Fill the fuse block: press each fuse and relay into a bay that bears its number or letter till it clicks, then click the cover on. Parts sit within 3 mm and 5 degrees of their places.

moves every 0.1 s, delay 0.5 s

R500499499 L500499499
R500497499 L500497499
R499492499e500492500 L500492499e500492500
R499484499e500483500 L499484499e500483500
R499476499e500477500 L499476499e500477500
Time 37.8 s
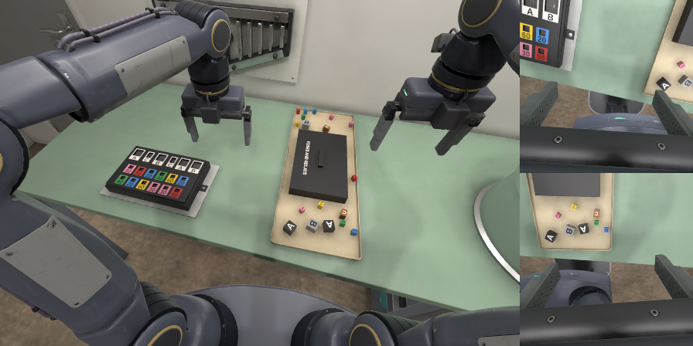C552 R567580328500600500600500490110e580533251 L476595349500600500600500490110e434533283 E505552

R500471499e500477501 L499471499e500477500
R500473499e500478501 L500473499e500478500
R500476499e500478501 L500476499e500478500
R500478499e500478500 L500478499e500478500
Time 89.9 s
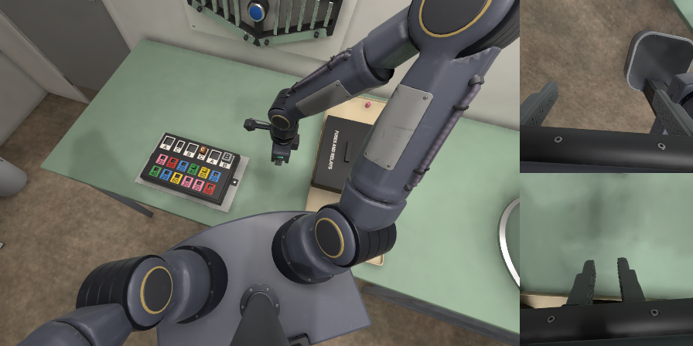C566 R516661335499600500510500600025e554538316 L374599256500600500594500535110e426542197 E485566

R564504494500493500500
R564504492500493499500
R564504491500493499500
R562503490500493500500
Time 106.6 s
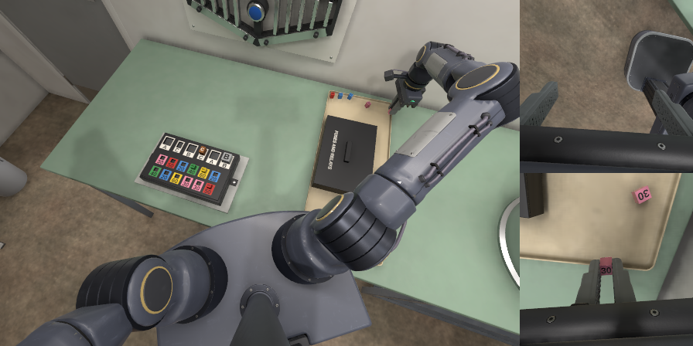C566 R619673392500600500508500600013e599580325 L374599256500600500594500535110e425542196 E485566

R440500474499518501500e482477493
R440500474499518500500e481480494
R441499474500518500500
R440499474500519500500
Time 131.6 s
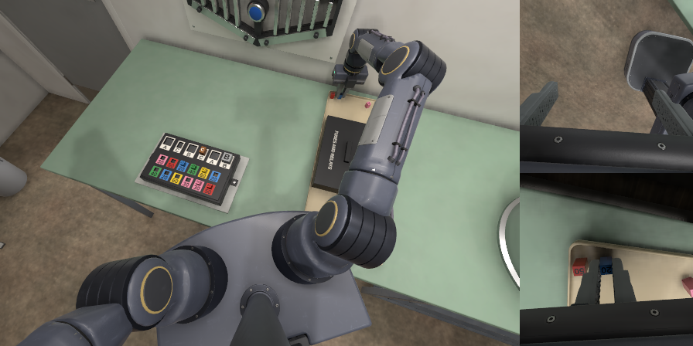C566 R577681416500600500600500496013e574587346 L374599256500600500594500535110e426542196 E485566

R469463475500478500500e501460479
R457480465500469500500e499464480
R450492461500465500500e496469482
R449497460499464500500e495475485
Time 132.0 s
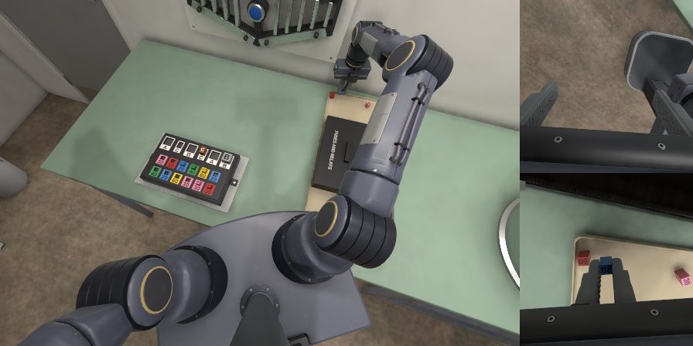C566 R577673415500600500600500497013e574583344 L374599255500600500594500535110e426542196 E485566

R449500460499464500500
R449500460500464500500
R449500460500463500500
R449499459500463500500
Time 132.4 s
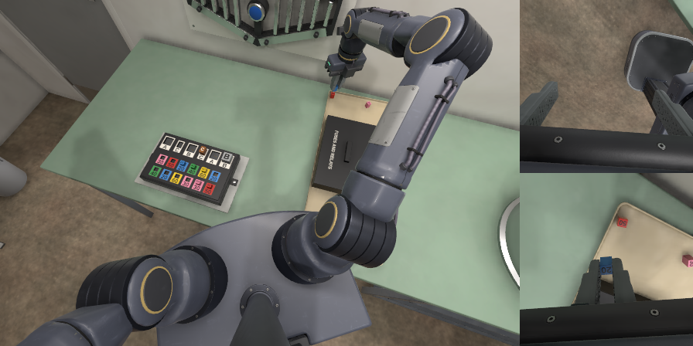C566 R563660404500600501595500532013e574567337 L374599256500600500594500535110e426542196 E485566

R448499459499463501500
R449499459499463501500
R449499460500464500500e487498503
R449499459500464500500e484500506
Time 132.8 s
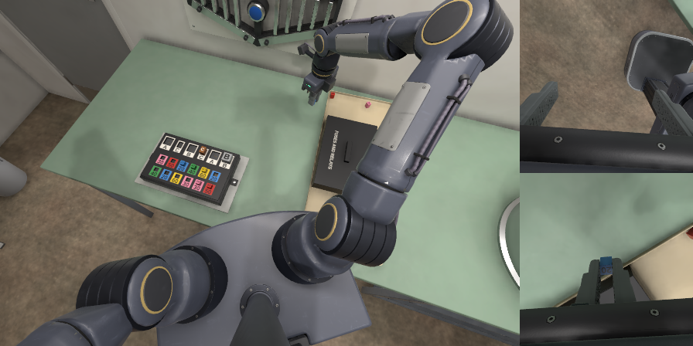C566 R542660388500600500566499575013e571557331 L374599256500600500594500535110e426542197 E485566

R450500460500464500500
R449500460499463500500
R449500460499464500500
R450499460500465501500
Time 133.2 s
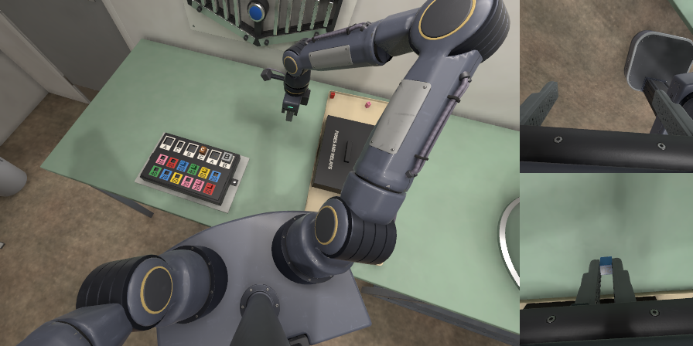C566 R520660372500600500519500598013e566553330 L374599256500600500594500535110e426542197 E485566

R449499459500463501500
R450500460500464500500
R449501460500463500500e459514512
R452504462500465501500
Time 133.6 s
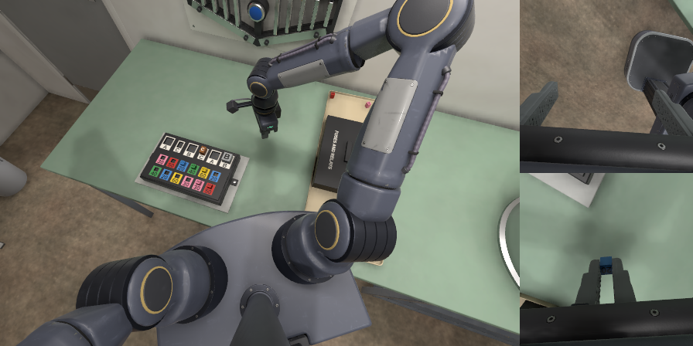C566 R499660355501600500467500594013e558553333 L374599256500600500594500535110e426542197 E485566

R461510469499472501500
R472516477500480500500
R487516488500490500500
R497513496
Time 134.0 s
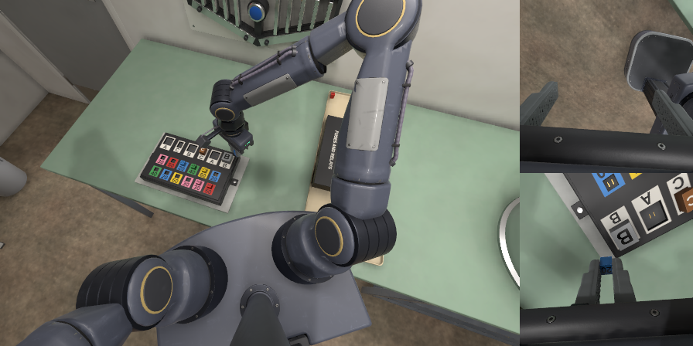C566 R478660339501600500424500565013e544556337 L374599256500600500594500535110e426542197 E485566

R501507500500500501500
hold
hold
hold
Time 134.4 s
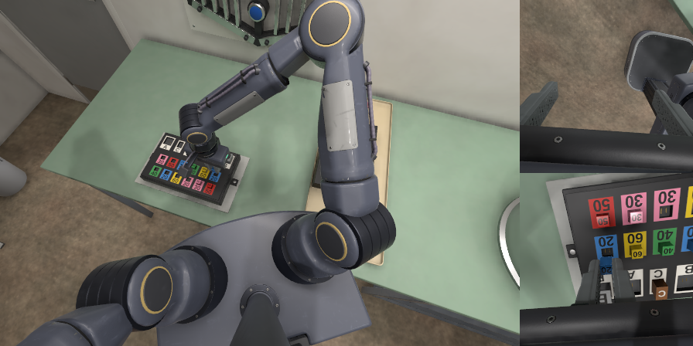C566 R463665327501600500405501533013e528563341 L374599256500600500594500535110e426542197 E485566

hold
hold
R502499500
hold
R502500500
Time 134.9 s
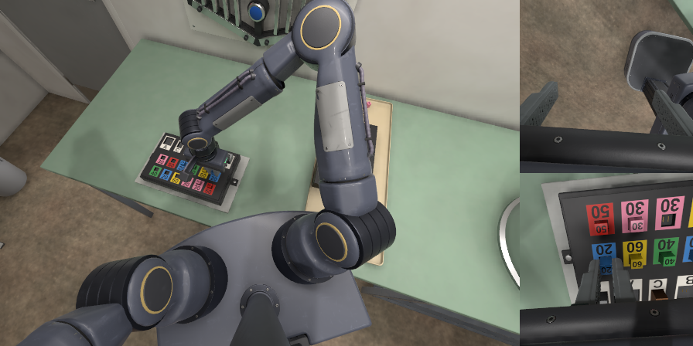C566 R463668327500600500405500532013e525565342 L374599256500600500594500535110e426542197 E485566

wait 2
R502501500
R502502500
R502503500
R502504500
R501508500
R501512499
R501514499
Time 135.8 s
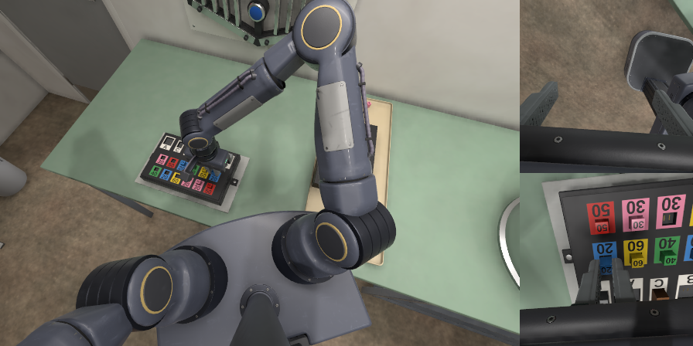C566 R463668327500600500405500532013e526565342 L374599256500600500594500535110e426542197 E485566

R501515499
R501515499
R501514499
R502506499
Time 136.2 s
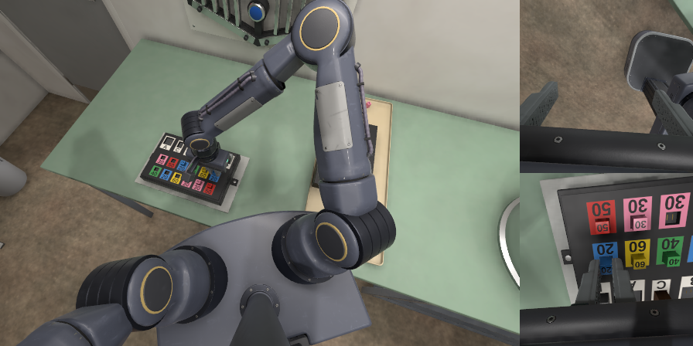C566 R463670328500600500405500532013e525566342 L374599256500600500594500535110e426542197 E485566

R502499499
R502497499
hold
hold
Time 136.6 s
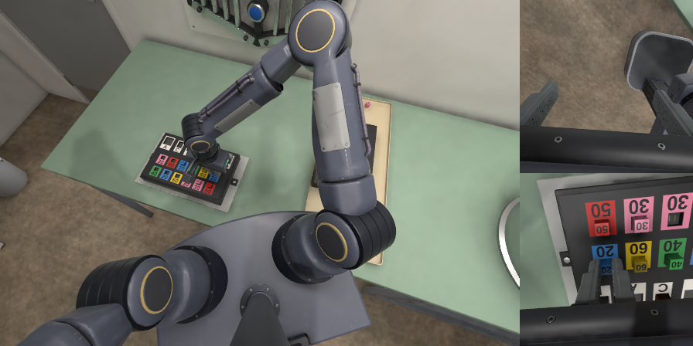C566 R463671328500600501405500532013e524566343 L374599256500600500594500535110e426542197 E485566

R501497499
R501497499500500500514
hold
hold
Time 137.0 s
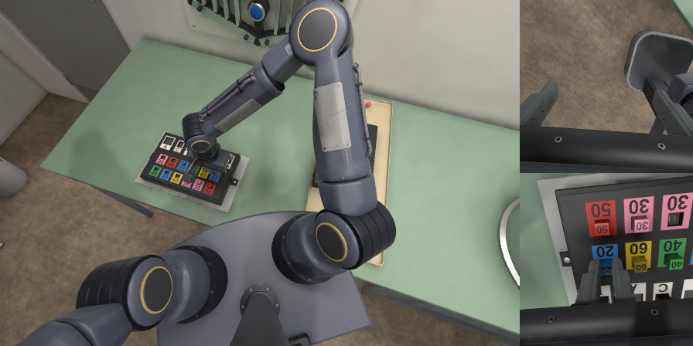C566 R463671327500600500405500532013e525566342 L374599256500600500594500535110e426542196 E485566

hold
R501497500
R501486500e507496499
R503473500
R510470504500504500500
